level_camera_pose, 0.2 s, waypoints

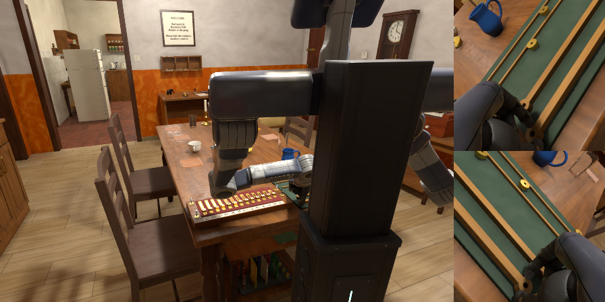R 660 582 1046, 1 100 0, -59 0 81, 6, tips 15 31 124, 16 61 125, 7 43 68, -10 40 61, -21 39 55. L 302 584 920, 0 100 0, -11 0 -99, 6, tips 15 -32 124, 15 -62 125, 6 -44 70, -10 -40 62, -21 -40 55. Base. Camera 1375, -1 36 93, 100 1 0
R665646511501600500441500581006t500500500i500500500m500500500r500500500l500500500 L576646480500600500489500401006t500500500i500500500m500500500r500500500l500500500 B500500500

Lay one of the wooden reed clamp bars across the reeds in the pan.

R665641511500600500441500581000t502517495i503483494m500500497r500500497l500501498 L575641480500600500489500401000t501484495i502515495m500500497r500500497l501501499
